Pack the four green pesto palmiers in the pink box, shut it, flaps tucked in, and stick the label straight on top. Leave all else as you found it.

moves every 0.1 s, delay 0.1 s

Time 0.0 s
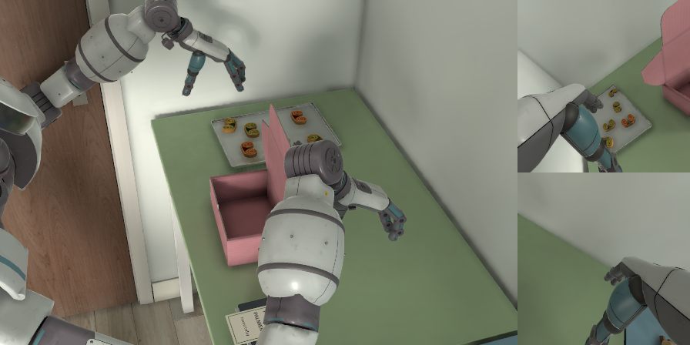C540 R555743487500600500598500521119t521486652i530630654m506630655e501732377 L473739619499600500402499479119t521513652i530370654m506370654e355748605

hold
B501497499
B505490498
B509482497
B512476496
B514474495
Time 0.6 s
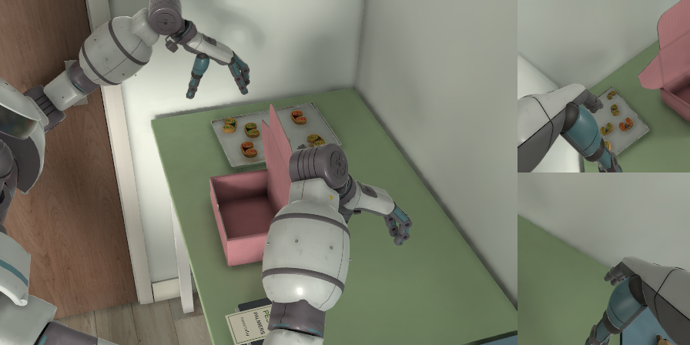C540 R559743481500600500598500520119t521486652i530630654m506630655e503732373 L477739614500600500402500480119t521513652i530370654m506370654e358748601

B513475495
B509481497
B505490498
hold
hold
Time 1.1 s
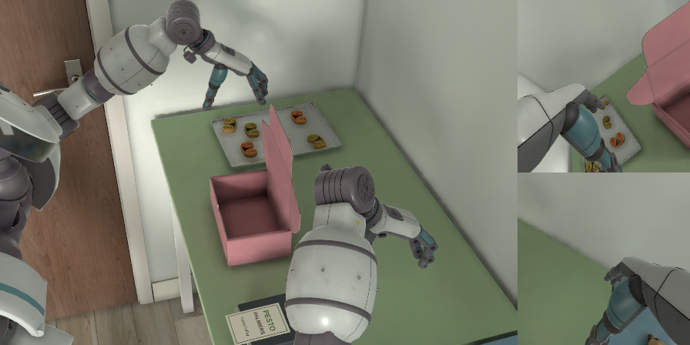C540 R567743469500600501598500519119t521486652i530630654m506630655e510732361 L487739602499600500402499481119t521513652i530370654m506370654e368748592

hold
hold
hold
hold
hold
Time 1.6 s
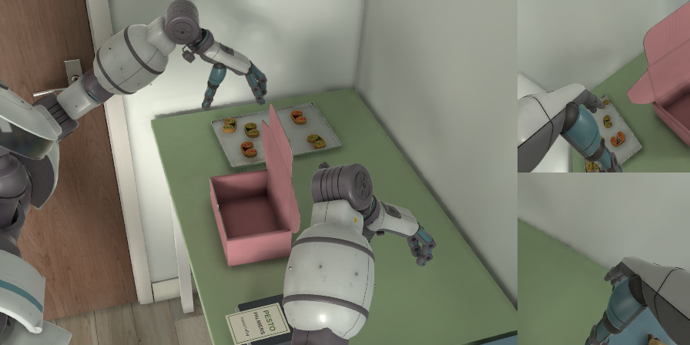C540 R567743470500600500598500519119t521486652i530630654m506630655e510732362 L487739603499600500402499481119t521513652i530370654m506370654e368748592

hold
R500498500 L500499500
R500491500e495506508 L500492500e497490502
R500481500500500499500e490507515 L500482500500500499500e494478503
R500472500e488501517 L500474500e493470503
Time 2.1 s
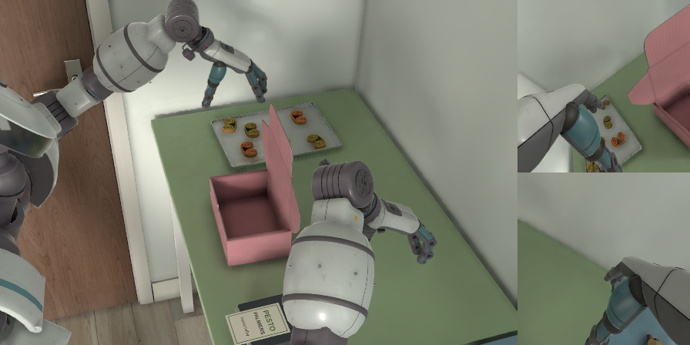C540 R567740470500600500598500519119t521486652i530630654m506630655e509733363 L487736603499600500402500481119t521513652i530370654m506370654e368746592

R500469500500500499500e487496518 L499471500500500499500e494467504
R500471500500500499500e487492516 L499472500e495468503
R500477501e487489512 L500477500e495473500
R500482501e486488511 L501481500e495475499
R500485500e483491512 L500483500e494474500
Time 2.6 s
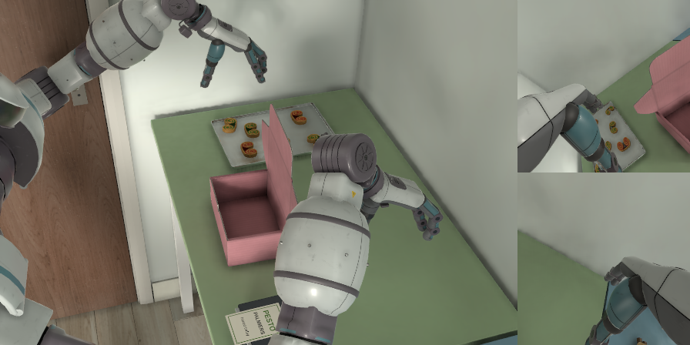C540 R567724470502600501598498519119t521486652i530630654m506630655e503729372 L487722603501600500402501481119t521513652i530370654m506370654e365729594

R499492500e480494512 L500489500e493475499
R499503500499500501500e481503512 L500500500500500501500e493483498
R500508500e488508510 L500506500500500501500e496493499
R501508500500501501500e496507504 L500506500500500501500
hold
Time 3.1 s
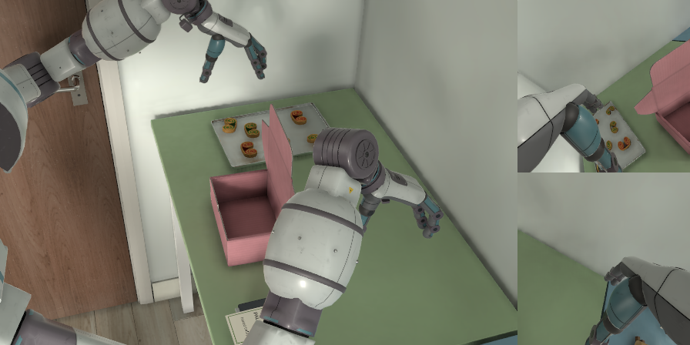C540 R566724469500600500598500519119t521486652i530630654m506630655e494728378 L486720603499600500402499481119t521513652i530370654m506370654e362719594

hold
hold
Le506509496
Le515521491
Le521527487
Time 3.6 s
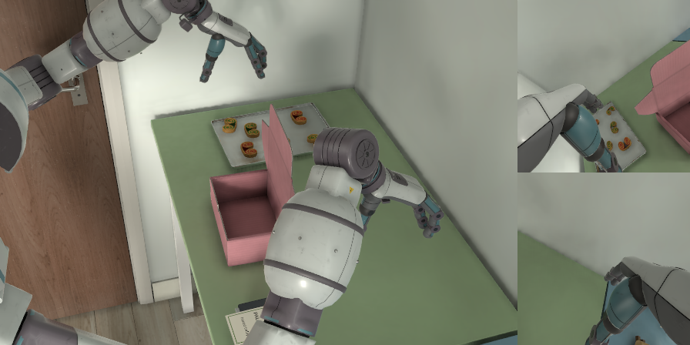C540 R566723470500600501598500519119t521486652i530630654m506630655e494729378 L486719603499600500402499481119t521514652i530370654m506370654e363720593

Le523527486
Le524525485
Le524524485
L500499500e525522484
Le526520483
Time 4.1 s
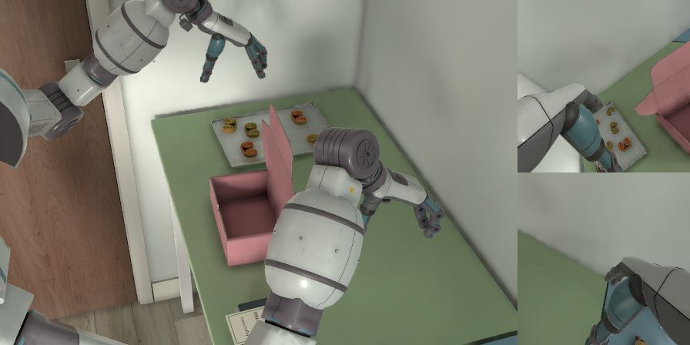C540 R567723470500600501598500519119t521486652i530630654m506630655e494729378 L487719603500600500402500481119t521514652i530370654m506370654e375735585

Le522516486
hold
hold
hold
hold
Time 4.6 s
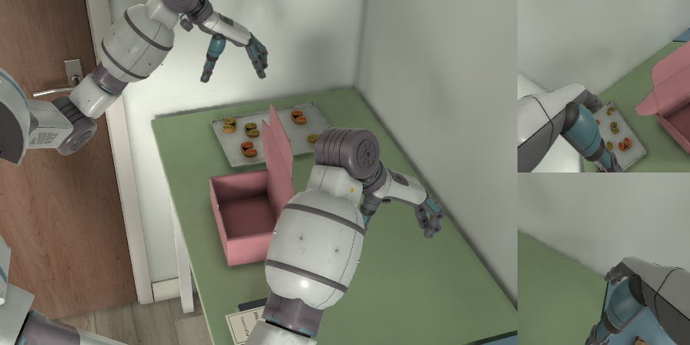C540 R567723470500600501598500519119t521486652i530630654m506630655e494729378 L487719603500600500402500481119t521514652i530370654m506370654e383742579

hold
L503511507500498500500t500499500i500501500m500501500
L506523516500496500500t500496501i500504501m500505500
L508533523500495500500t500492501i500507501m500508500
L510538528501494500500t500490501i500509501m500510500
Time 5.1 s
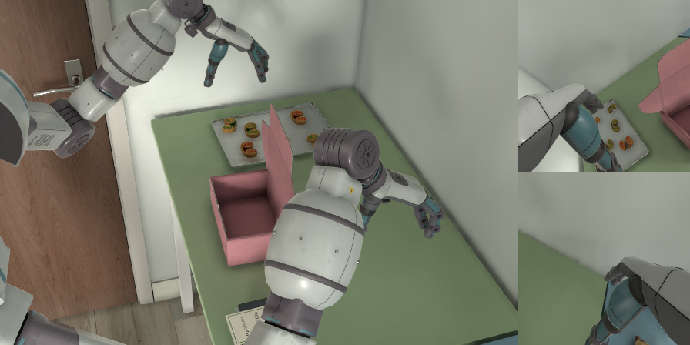C540 R567723469500600501598500519119t521486652i530630654m506630655e494729378 L488726608499600500403499477117t522511653i530373654m506373654e382743578

L510542529501493500500t500489500i500510500m500511500e498512489
L510542529501493500500t500490500i500510500m500511500e500513489
L511542529502493499500t500490500i500510500m500511500
L511543529502493499500t500490500i500510500m500511500
L510542529502493499500t500489500i500511500m500511500
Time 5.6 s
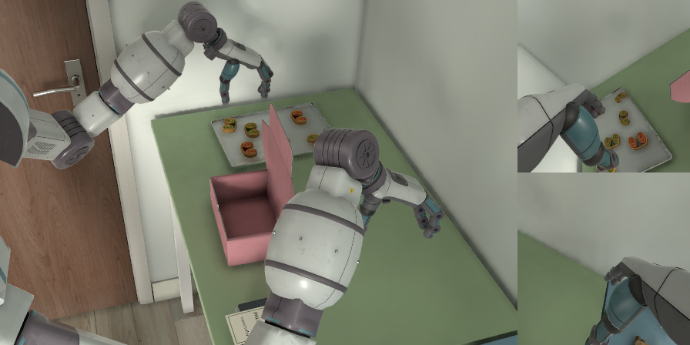C540 R567723470500600501598500519119t521486652i530630654m506630655e494729378 L494749624499600500406499465083t522494653i530390655m506390654e382749574

L509543528502493500500t500496500i500504500m500505500
L508544523502494500500t500497500i500504500m500504500
L507543516501496499500m500501500
L504535508501497499500t500488499i500508499m500504499
L501524503t500498500i500501500m500501500
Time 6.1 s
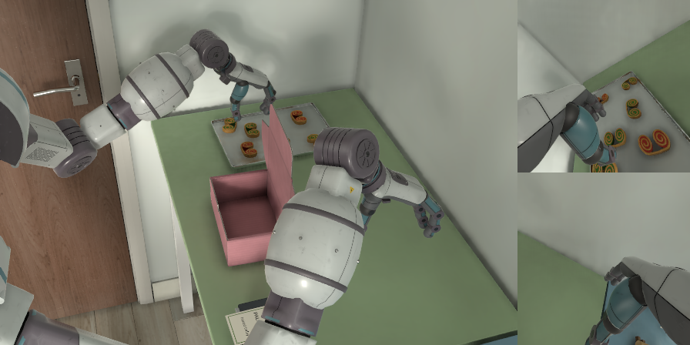C540 R567723470500600501598500519119t521486652i530630654m506630655e494729378 L498772636499600501410499456067t522486653i530399655m506399654e384753570

L500511501t500494500i500504500m500503500
Lt500504500i500497500m500499500
L500500500i500498500m500499500
hold
hold
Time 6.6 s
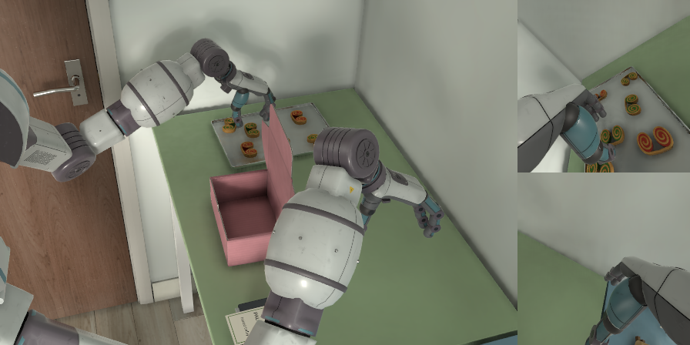C540 R567723470500600501598500519119t521486652i530630654m506630655e494729378 L499777636499600502411500455063t522484653i530400655m506400654e383754568

L499502500
L498504499500499500500
L498505499
L499505500500499500500
L500505501
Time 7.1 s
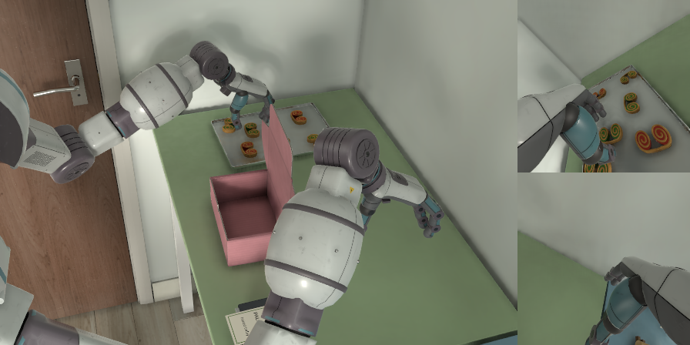C540 R567723470500600501598500519119t521486652i530630654m506630655e494729378 L498778636499600502411500454064t522484653i530400655m506400654e382755567

L500506500
L500506500
L500505500
L500505500
L500505500
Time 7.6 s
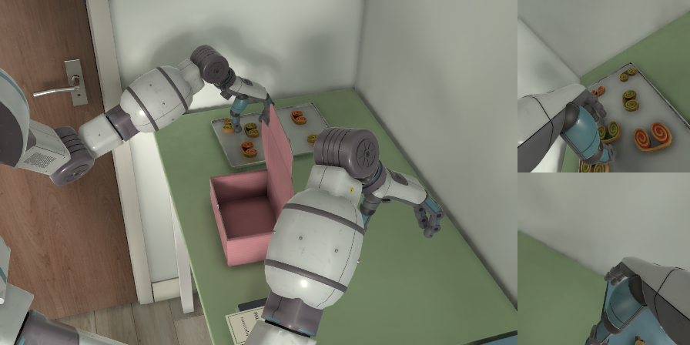C540 R567723470500600501598500519119t521486652i530630654m506630655e494729378 L498781636499600502411500454064t522484653i530400655m506400654e382756566

L500506500
L500505500
L500506500
L500505500
L500500500
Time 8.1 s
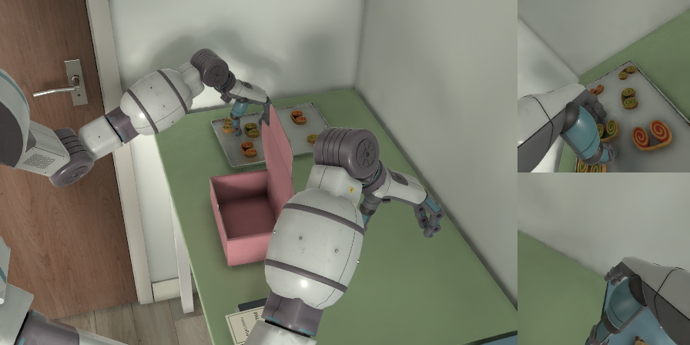C540 R567723470500600501598500519119t521486652i530630654m506630655e494729378 L498784636499600502411500454064t522485653i530400655m506400654e382757566

hold
hold
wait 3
Lt500498500i500501500m500501500
Lt500495500i500504500m500504500
Lt500491500i500508500m500508500
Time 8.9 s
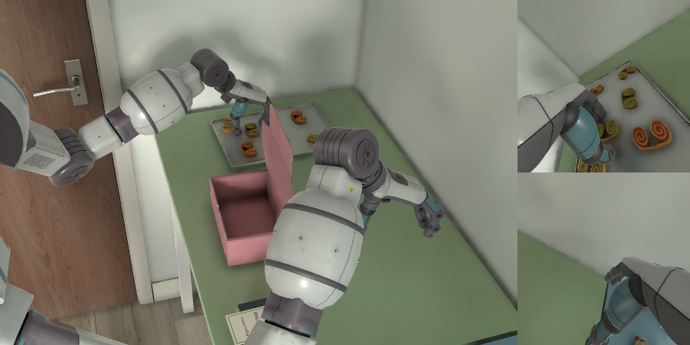C540 R567723470500600501598500519119t521486652i530630654m506630655e494729378 L498784636499600502411500454064t522484653i530400655m506400654e382757566

Lt500489500i500510500m500510500
L500500500t500489500i500511500m500511500
Lt500491500i500511500m500511500
Lt500491500i500511500m500511500
Lt500502500i500501500m500500499
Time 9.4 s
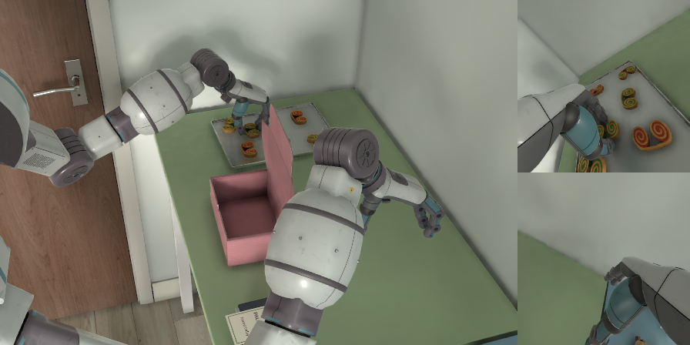C540 R567723470500600501598500519119t521486652i530630654m506630655e494729378 L498784636499600502411500454038t522472653i530414655m506413655e382757566

Lt500498499i500500499m500500499
Lt500497499m500499499
Lt500494499i500503499m500503500
hold
hold
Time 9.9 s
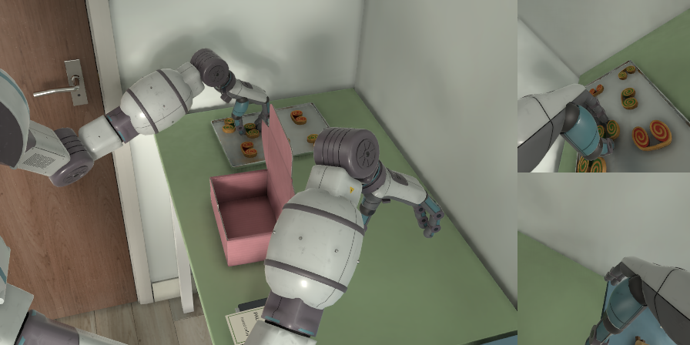C540 R567723470500600501598500519119t521486652i530630654m506630655e494729378 L498784636499600502411500454036t522472653i530416654m506414654e382757566

hold
L500489499
L499478497t499495499
L495469486500505500500
L489468473500512500500
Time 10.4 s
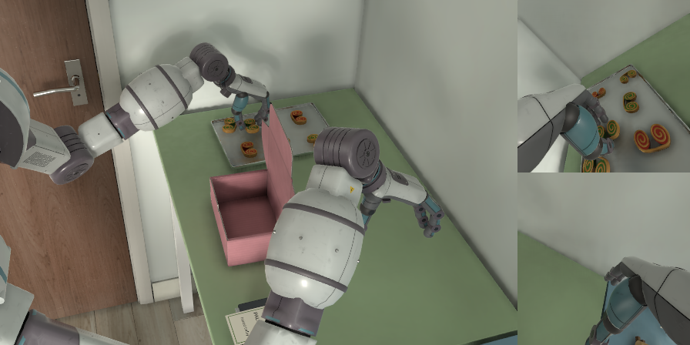C540 R567723470500600501598500519119t521486652i530630654m506630655e494729378 L498779635499600502411500454035t522472653i530417654m506414655e382756567

L484472462500515499500
L482479455499516499500
L482484453499517500500
L483486452499517500500e480504495
L484488451498517500500e482505494
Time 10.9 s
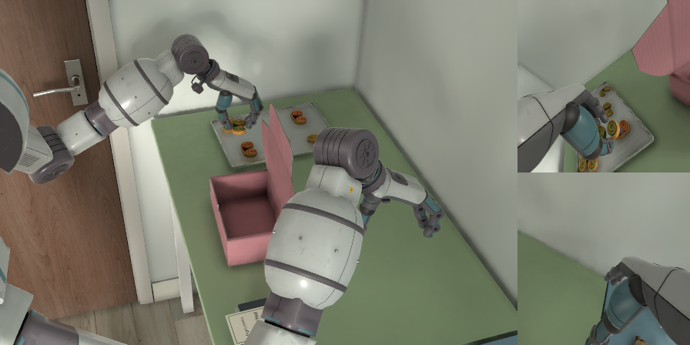C540 R567723470500600501598500519119t521486652i530630654m506630655e494729378 L490765615501600503402502479035t522471653i530417654m506414655e370756567

L485490450498518500500e483503495
L487490449499518501500e486502496
L490489449499518501500
L497491448498518501500
L504493448498518501500
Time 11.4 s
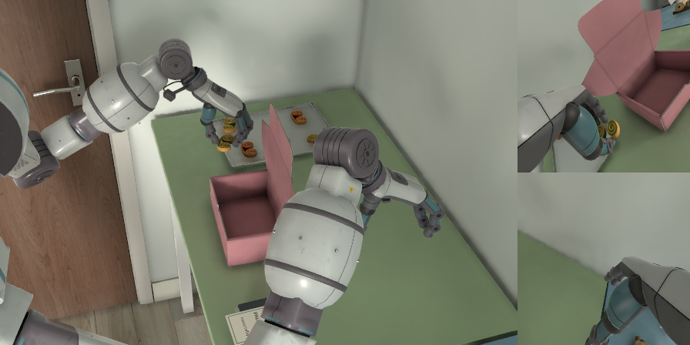C540 R567723470500600501598500519119t521486652i530630654m506630655e494729378 L482758585502600503401502514035t522471653i530417654m506414655e361758565

L511495448498518501500e514501501
L515498449499517501500e520501501
L519501450499517501500e524501501
L520503452498517501500e527501500
L518505461498514501500e524502498
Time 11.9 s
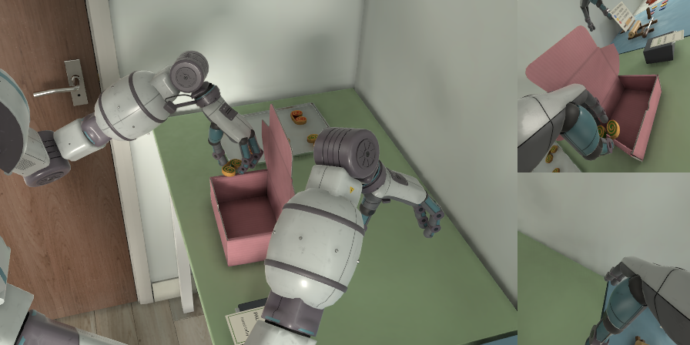C540 R567723470500600500598500519119t521486652i530630654m506630655e494729378 L488757558501600501411500545035t522471653i530417654m506414655e368758565

L514506471499510501500e518502497
L507503484499506500500
L502501495
hold
hold
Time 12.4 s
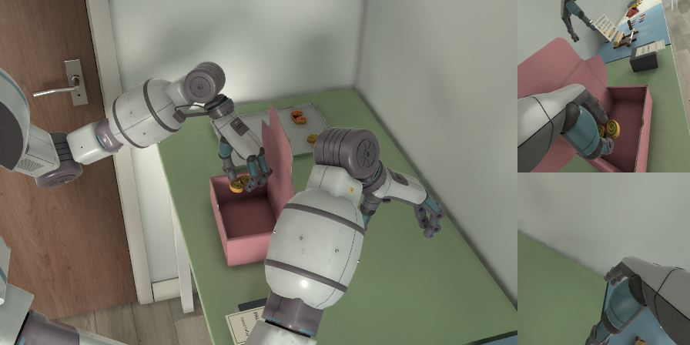C540 R567723470500600501598500519119t521486652i530630654m506630655e494729378 L493759547500600500417500556035t522471653i530417654m506414655e376758565

L501514500
L501529499
L500535499
L500533500e490510488
L500533500e491510487
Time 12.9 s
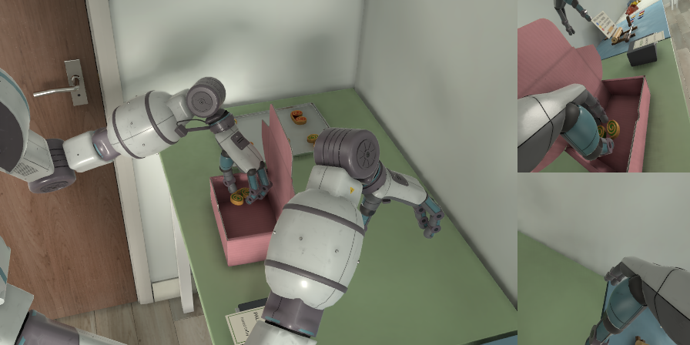C540 R567723470500600501598500519119t521486652i530630654m506630655e494729378 L493771547500600500417500556035t522471653i530417654m506414655e372761562

L500532500e491508489
L500523500e493506492
L500516500t500497500i500502500
L500508500t500499500i500501500m500501500
Lt500501500i500499500m500499500
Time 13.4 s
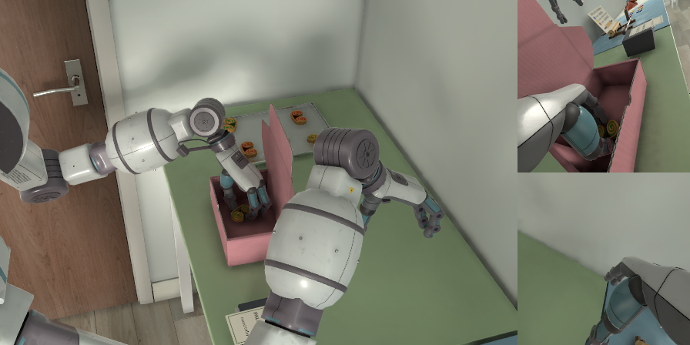C540 R567723470500600501598500519119t521486652i530630654m506630655e494729378 L493783547500600500417500556035t522472653i530417654m506414655e369765557

hold
Li500499500m500499500
Lt500501500i500499500m500499500
Lt500503500i500497500m500497500
Lt500506500i500493500m500493500
Lt500504500i500493500m500495499
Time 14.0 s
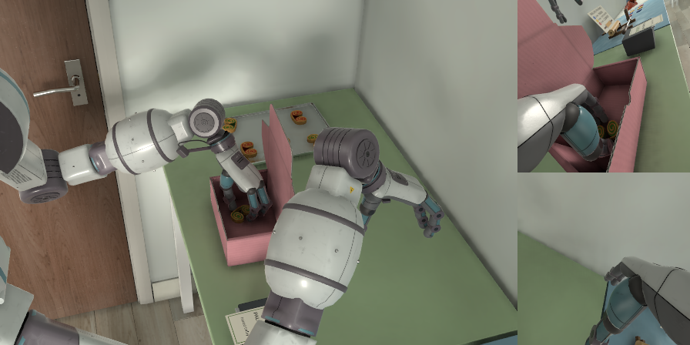C540 R567723470500600501598500519119t521486652i530630654m506630655e494729378 L493784547500600500417500556040t522474653i530415654m506412655e368765557

Lt500502500i500495500
hold
Lt500499500
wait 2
L500488500
L500474500
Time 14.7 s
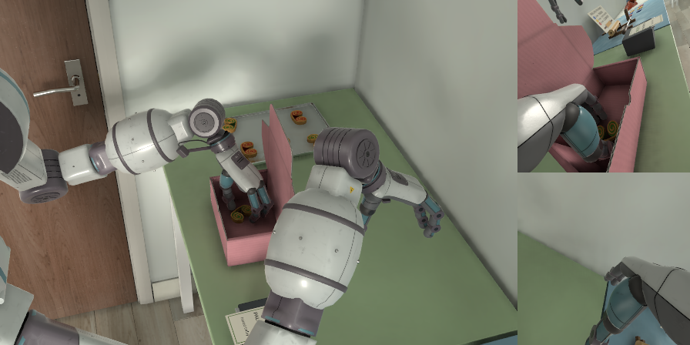C540 R567723470500600501598500519119t521486652i530630654m506630655e494729378 L493784547500600500417500556049t522477653i530408654m506407654e368765557

L500464501
L498460503500502500500
L495458511500504500500e511485518
L492462521500506500500e508484519
L489472534500508499500e501482520
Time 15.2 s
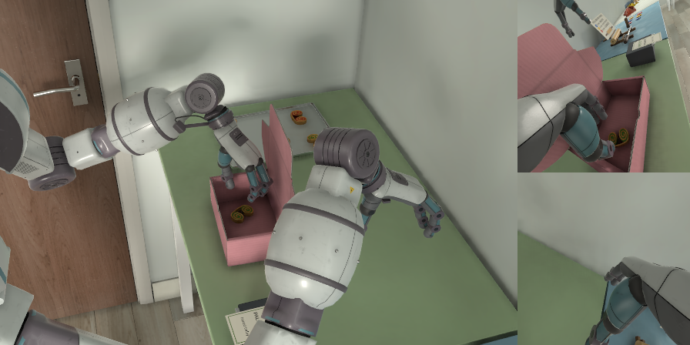C540 R567723470500600501598500519119t521486652i530630654m506630655e494729378 L492765549501600501419500559049t522477653i530407654m506407654e373759564

L486482545500509499500t500502500i500498500m500498500e495481520
L485491552500510499500t500506500i500494500m500495500e493482518
L486497553500510499500t500509500i500491500m500491500e494483516
L489502553500509499500t500510500i500490500m500491500e497483515
L493504554500509499500i500494500e502482515
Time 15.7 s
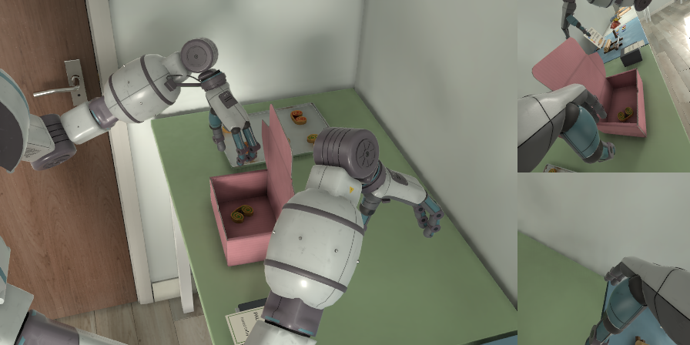C540 R567723470500600501598500519119t521486652i530630654m506630655e494729378 L485756573504600500431502572059t521482653i530402654m506402654e371750574

L499505554501509499500e510481516
L507506552501509500500e520480516
L519508547501508501500
L531509542502508501500
L537509533502508501500e543470515
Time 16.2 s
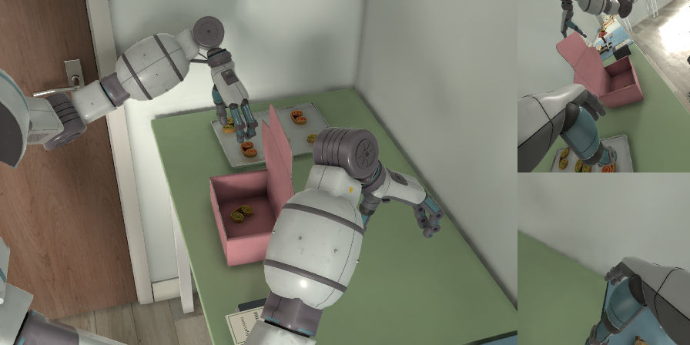C540 R566723470500600501598500519119t521486652i530630654m506630655e494729378 L488759602505600498444504583072t521488653i530396654m506396654e380739582

L538509527502506501500e544471511
L538510524503505501500e549477502
L539512521503506500500
L537517519502506500500
L532527515502504501500
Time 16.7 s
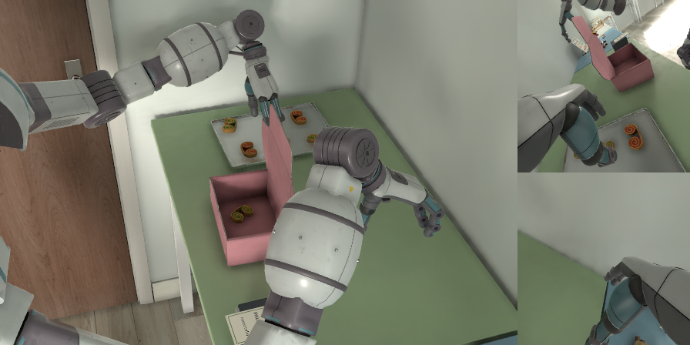C540 R567723470500600500598499519119t521486652i530630654m506630655e494729378 L507764617504600499455502589072t521489653i530396654m506396654e407725585

L525532510503503501500
L513529505
L504520501
L500511499
hold
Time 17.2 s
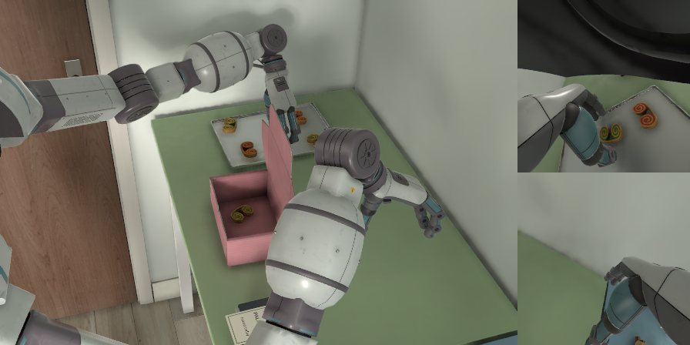C540 R567723470500600500598500519119t521486652i530630654m506630655e494729378 L518778622502600500460501592072t521489653i530396654m506396654e425719580

hold
L501500500
hold
L501500500500501500500t500498500i500501500
L501501500500504500500m500501500
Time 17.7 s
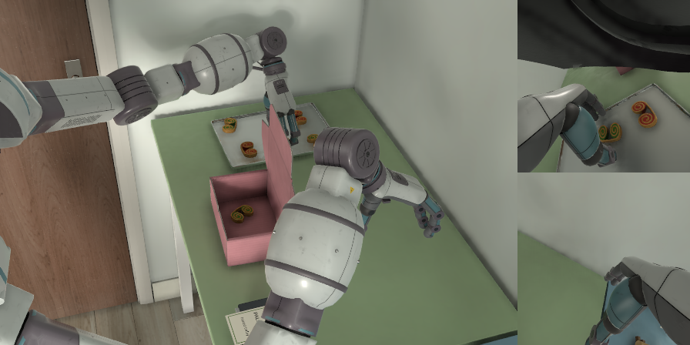C540 R567723470500600501598500519119t521486652i530630654m506630655e494729378 L518779622503600501460500592072t521489653i530396654m506396654e424720579

L501503500500509500500
L501505499500510500500i500501500
L501505499500507500500
L500505499500504501500
L500505500
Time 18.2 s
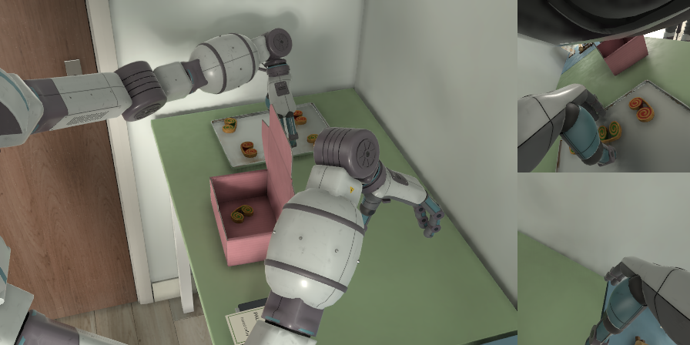C540 R567723470500600501598500519119t521486652i530630654m506630655e494729378 L518781622503600500471501596069t521487653i530397654m506397654e431716578

L500505500
L500505500
L500506500
L501506500
L500500500
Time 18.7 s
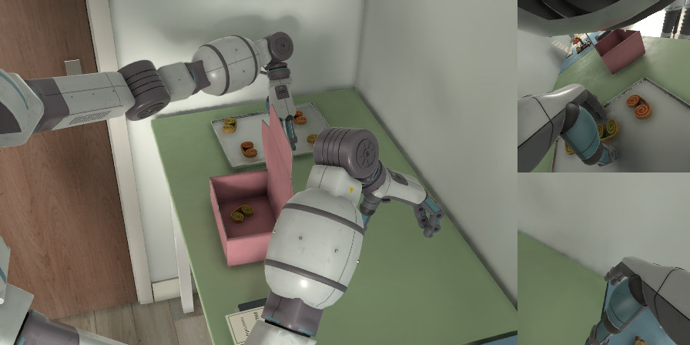C540 R567723470500600501598500519119t521486652i530630654m506630655e494729378 L518784622502600500473500596069t521487653i530397654m506397654e433715577

hold
hold
hold
hold
hold
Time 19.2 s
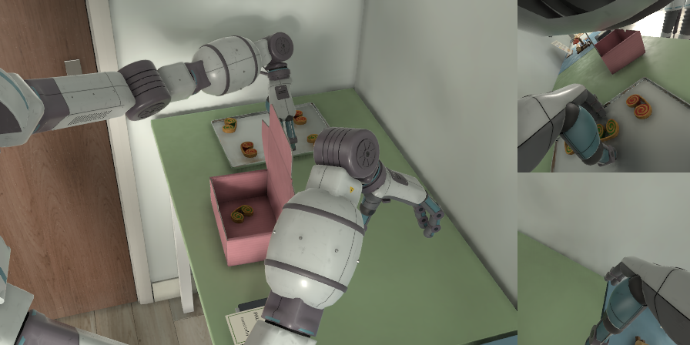C540 R567723470500600501598500519119t521486652i530630654m506630655e494729378 L518784622502600500473500596069t522487653i530398654m506397654e433715577

Li500501500
Lt500496500i500504500m500504500
Lt500492500i500507500m500507500
Lt500490500i500510500m500510500
Lt500489500i500511500m500511500
Lt500490500i500512500m500511500
Lt500491500i500511500m500511500
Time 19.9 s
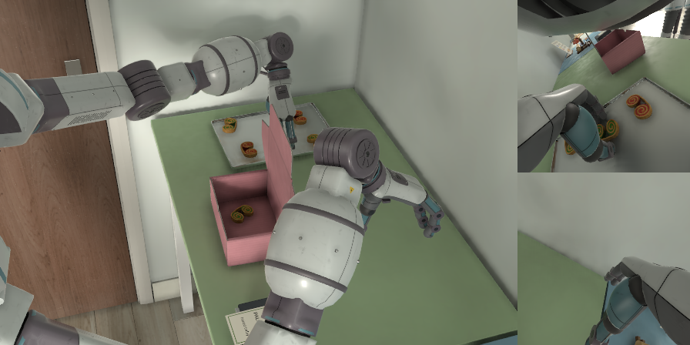C540 R567723470500600501598500519119t521486652i530630654m506630655e494729378 L518784622502600500473500596049t522477653i530408655m506407654e433715577

Lt500491500i500511500m500511500
Lt500501500i500499500m501500500
Lt500498499i500499499m500499499
Lt500497499
Lt500494499i500504500m500503500
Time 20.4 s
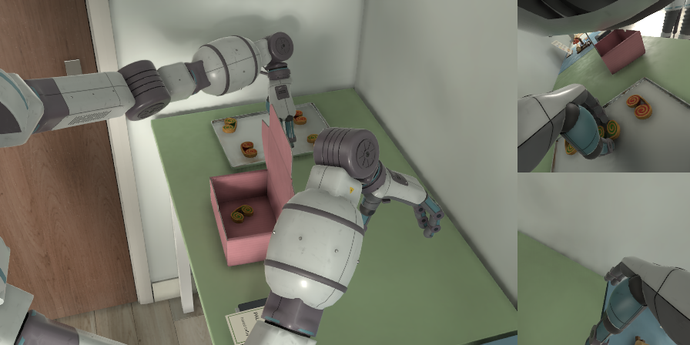C540 R567723470500600501598500519119t521486652i530630654m506630655e494729378 L518784622502600500473500596036t522473654i530416655m506415655e433715577

Li500505500m500504500
hold
hold
L501499500i500503499
L500490500
L498480499
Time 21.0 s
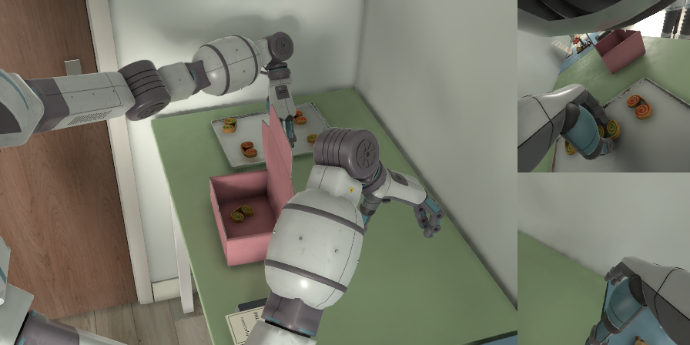C540 R567723470500600501598500519119t521486652i530630654m506630655e494729378 L518783622502600500473500596034t522472653i530417655m505415655e433715577

L490475494500497499500
L481475489500495499500
L473479485499494499500e445524514
L468482481499492499500e435514519
L464487477498492499500e431508518
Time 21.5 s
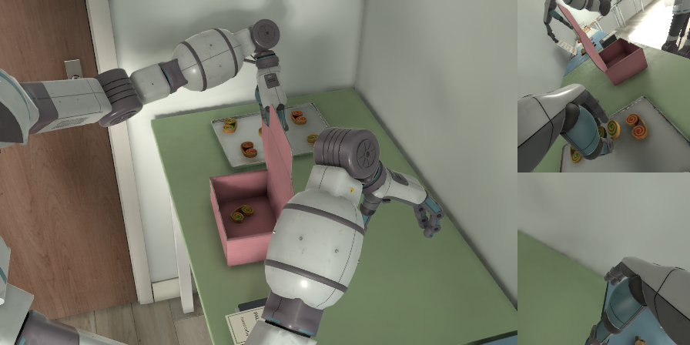C540 R567723470500600501598500519119t521486652i530630654m506630655e494729378 L509771616503600502466500594034t522472653i530417654m505415655e414724583

L464490474497492499500e436507513
L466492474497492499500e442508507
L468492471498491499500
L471489467498491500500e450510498
L476488462498490500500e459513494
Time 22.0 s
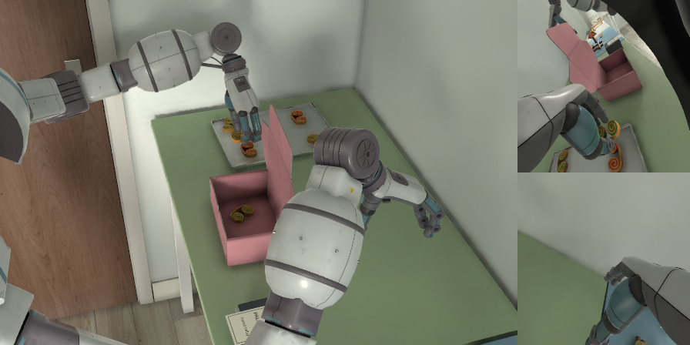C540 R567723470500600501598500519119t521486652i530630654m506630655e494729378 L493765604504600501452501588034t522472653i530417654m505415655e380727589

L485488456498488500500e467512493
L494487453498488501500e477509493
L502487451498488501500
L508490451499488501500
L511494450499489501500
